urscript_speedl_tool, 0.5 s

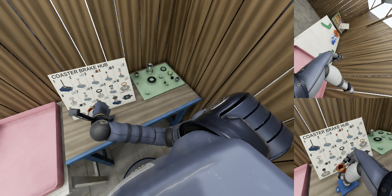R -282 496 272, -72 67 20, 27 -1 96, 15, tips 15 26 124, 15 66 125, 6 45 63, -10 42 56, -22 42 51. L -610 179 7, -60 -7 80, 75 -40 53, 96, tips 15 12 123, 21 -106 124, 4 -106 125, -13 -107 122, -28 -104 102. Base. Head -36 55. Camera 1518, 0 82 58, 100 0 0

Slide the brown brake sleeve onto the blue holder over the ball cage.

speedl(in_tool([-0.079, 0.001, 0.070, 0.21, 0.00, -0.19]), a=5) # right
rq_move(255) # right
set_thumb([0.003, 0.001, -0.002]) # right
set_index([0.000, 0.000, 0.000]) # right
set_middle([0.000, 0.000, 0.000]) # right
set_ring([0.001, 0.002, -0.002]) # right
set_little([0.000, 0.000, 0.000]) # right
speedl(in_tool([0.000, 0.000, 0.000, 0.00, 0.00, 0.00]), a=5) # left
rq_move(0) # left
set_thumb([0.000, 0.000, 0.000]) # left
set_index([0.000, 0.000, 0.000]) # left
set_middle([0.000, 0.000, 0.000]) # left
set_ring([0.000, 0.000, 0.000]) # left
set_little([0.000, 0.000, 0.000]) # left
set_base([0.000, 0.000, 0.000])
set_head([0.00, 0.00])
